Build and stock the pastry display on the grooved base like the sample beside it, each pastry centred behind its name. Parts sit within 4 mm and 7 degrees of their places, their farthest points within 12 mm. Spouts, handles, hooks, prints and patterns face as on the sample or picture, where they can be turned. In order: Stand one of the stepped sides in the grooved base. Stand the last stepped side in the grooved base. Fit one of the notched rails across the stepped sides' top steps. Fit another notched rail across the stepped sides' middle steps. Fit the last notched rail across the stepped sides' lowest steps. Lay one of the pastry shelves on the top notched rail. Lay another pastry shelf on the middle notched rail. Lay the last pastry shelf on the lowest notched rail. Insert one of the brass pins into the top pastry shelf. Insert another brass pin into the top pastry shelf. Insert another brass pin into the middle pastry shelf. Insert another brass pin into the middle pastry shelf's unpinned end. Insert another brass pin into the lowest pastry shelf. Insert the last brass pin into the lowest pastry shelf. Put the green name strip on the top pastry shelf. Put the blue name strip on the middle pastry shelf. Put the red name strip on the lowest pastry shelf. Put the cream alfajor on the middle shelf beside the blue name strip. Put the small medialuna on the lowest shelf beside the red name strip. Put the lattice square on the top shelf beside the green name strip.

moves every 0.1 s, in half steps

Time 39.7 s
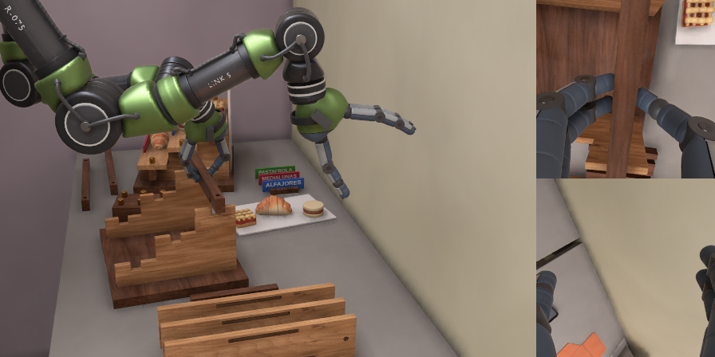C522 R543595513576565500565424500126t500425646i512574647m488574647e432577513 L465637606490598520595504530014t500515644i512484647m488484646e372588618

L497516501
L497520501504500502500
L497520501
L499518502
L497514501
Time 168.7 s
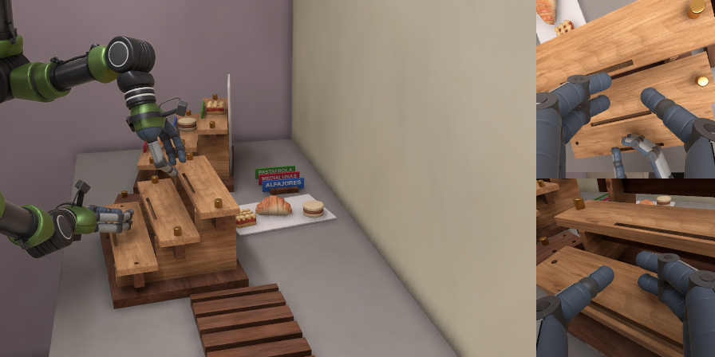C522 R421659595566525571573500432020t500480645i512518647m488518647e379584485 L452624588538589524490530405027t500523646i512479647m488479647e356587624

R498524499 L497480588529536485500
R500514500 L498488586530536488500
L499494584532536493500
L495502582530536497500
L495506580531536500500
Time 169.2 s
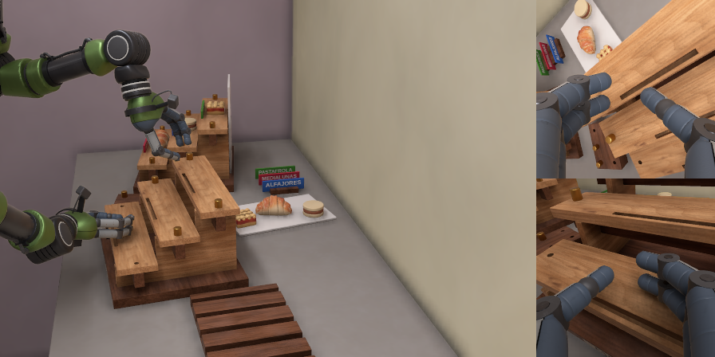C522 R421661595566525571573500432020t500480645i512518647m488518647e379584488 L452622607551580530468550420027t500523646i512479647m488479647e348586625

L490512575530538503500
L486516569529538505500
L482520565527538509500
L476524562525540512500
L472524558522540513500
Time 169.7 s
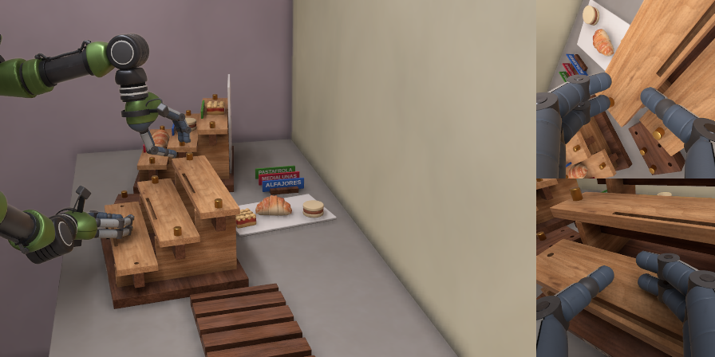C522 R421661595566525571573500432020t500480645i512518647m488518647e379584488 L450626620556577530448561441027t500523646i512479647m488479647e343585623

L468524556520540514500
L462524550519540516500
L459524547518540518500
L456524545515542519500
L452524543515542520500
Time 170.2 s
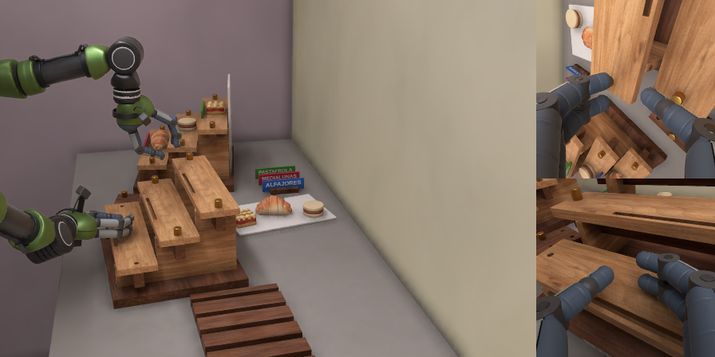C522 R421661595566526571573500432020t500480645i512518647m488518647e379584488 L441631632555581523425559471027t500523646i512479647m488479647e339584619

L450526543512542521500
L449528542512540521500
L449530542510540525500
L450532543509540527500
L453536546507538528500
